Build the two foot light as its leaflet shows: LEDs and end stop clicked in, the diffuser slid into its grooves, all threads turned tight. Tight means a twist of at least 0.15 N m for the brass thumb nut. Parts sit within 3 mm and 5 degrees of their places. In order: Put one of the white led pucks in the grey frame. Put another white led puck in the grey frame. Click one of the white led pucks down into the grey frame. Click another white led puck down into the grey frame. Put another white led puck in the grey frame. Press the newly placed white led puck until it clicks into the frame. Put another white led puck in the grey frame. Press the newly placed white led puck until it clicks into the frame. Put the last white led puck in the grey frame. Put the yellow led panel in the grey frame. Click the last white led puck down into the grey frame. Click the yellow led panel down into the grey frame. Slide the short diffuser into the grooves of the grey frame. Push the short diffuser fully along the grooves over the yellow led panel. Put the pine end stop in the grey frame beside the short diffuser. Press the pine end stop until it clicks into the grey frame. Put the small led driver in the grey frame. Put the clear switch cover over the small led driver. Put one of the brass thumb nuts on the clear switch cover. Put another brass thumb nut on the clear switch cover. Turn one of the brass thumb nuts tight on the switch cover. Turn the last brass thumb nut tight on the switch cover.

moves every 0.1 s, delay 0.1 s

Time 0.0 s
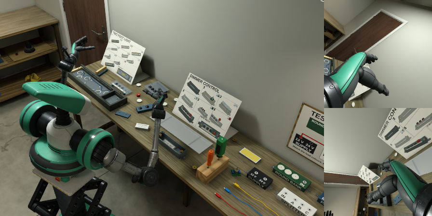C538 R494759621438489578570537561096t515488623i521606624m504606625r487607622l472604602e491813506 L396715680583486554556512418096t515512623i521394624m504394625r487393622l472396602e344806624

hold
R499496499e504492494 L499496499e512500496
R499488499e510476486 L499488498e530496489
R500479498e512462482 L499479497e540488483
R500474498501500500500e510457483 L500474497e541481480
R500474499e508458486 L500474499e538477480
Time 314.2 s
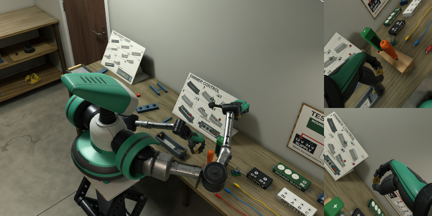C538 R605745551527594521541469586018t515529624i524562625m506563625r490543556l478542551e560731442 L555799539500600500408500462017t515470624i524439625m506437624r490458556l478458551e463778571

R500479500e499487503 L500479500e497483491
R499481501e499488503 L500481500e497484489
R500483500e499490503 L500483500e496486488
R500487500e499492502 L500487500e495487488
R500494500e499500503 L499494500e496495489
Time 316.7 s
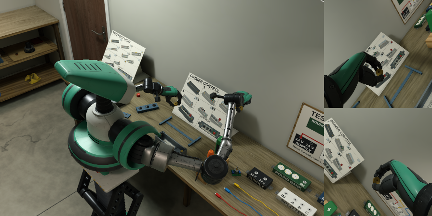C538 R605733551527594521541469586018t515529625i523561625m506563625r490543556l478542551e559725444 L527771608528595516408532475017t516470624i524439625m506437625r490457556l478458551e411760601

L480488550504502502500
L481488548504502502500t500487496
L484489540503501502500
L488493530502500501500
L494496516501500501500
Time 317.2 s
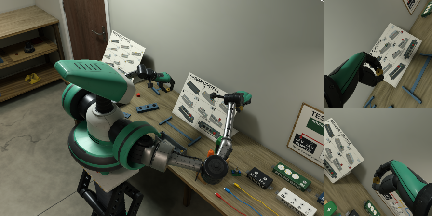C538 R605733551527594521541469586018t515529625i523561625m506563625r490543556l478542551e559725444 L516765634525594522407530480017t516470624i524439625m506437625r490457556l478458551e402751607

hold
L500499500501500500500
L500500499
hold
hold
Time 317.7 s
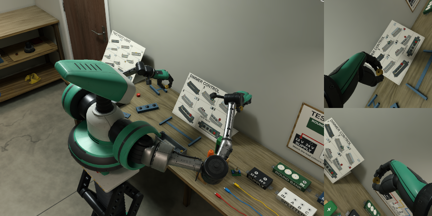C538 R605733551527594521541469586018t515529625i523561625m506563625r490543556l478542551e559725444 L515764638525594523406529481017t516470624i524439625m506437625r490457556l478458551e401749607

B500502500
B500506500
B500512500
B500518500
B499525500
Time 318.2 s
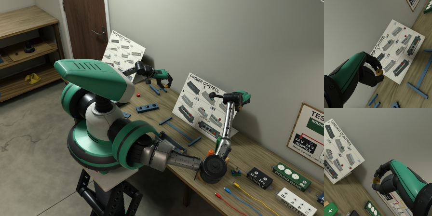C538 R603733553527594522541469586018t515529625i523561625m506563625r490543556l478542551e557725446 L513764640524594524406529481017t516470624i524439625m506437625r490457556l478458551e399749609

B499530500
B499536499
B500540499
Rt501509497i500497499 B499545499
B499549500
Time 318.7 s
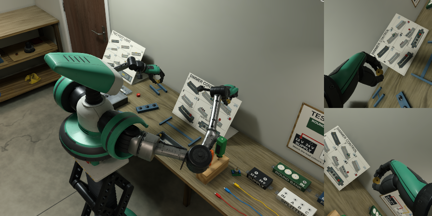C538 R590733566527594521541469586018t515529625i523561625m506563625r490543556l478542551e545725458 L500764653525594524406529481017t516470624i524439625m506437625r490457556l478458551e388749621

B499552500
B499555500
B499557499
B499559499
B499559499
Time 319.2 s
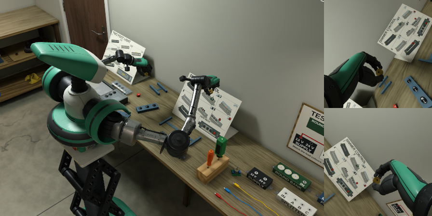C538 R570733587527594521541469586018t515529624i524561625m506563625r490543556l478542551e525725478 L480764674525594523406529481017t516470624i524439625m506437625r490457556l478458551e368749642

B499559500
B499558500
B499557499
B499555499
B499552500
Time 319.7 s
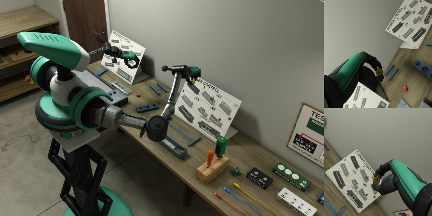C538 R548733610527594521541469586018t515529624i524561625m506563625r490543556l478542551e504725501 L458764697525594523406529481017t516470624i524439625m506437625r490457556l478458551e347749664

B499549500
Lt500487497i498508498m501505498 B499545499
B499541499
B499536500
B499530500
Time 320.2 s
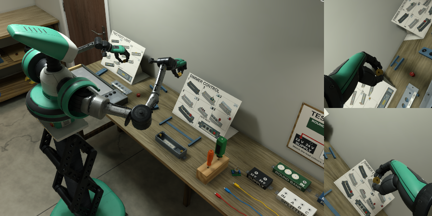C538 R531733627527594521541469586018t515529624i524561625m506563625r490543556l478542551e486725519 L441764714525594523406529481017t515470625i524439626m507437625r490457556l478458551e329749683

B499524500
B500519500
B500513500
hold
hold
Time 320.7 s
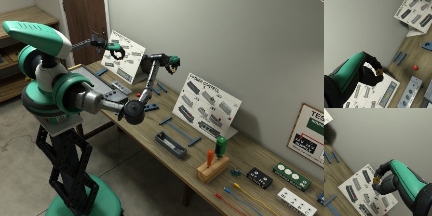C538 R523733635528594521541469586018t515529624i524561625m506563625r490543556l478542551e477725528 L434764722525594523406529481017t514470625i524439626m507437625r490457556l478458551e320749692

hold
hold
hold
hold
hold
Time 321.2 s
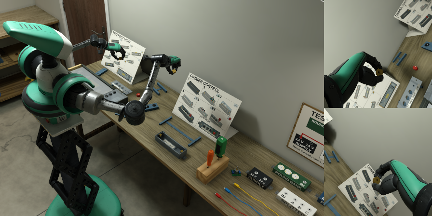C538 R524733634527594521541469585018t515529624i524561625m506563625r490543556l478542551e477725528 L434764721525594523406529481017t514470625i524439626m507437625r490457556l478458551e320749692

hold
Lt502486496
hold
hold
L497505494499498500500
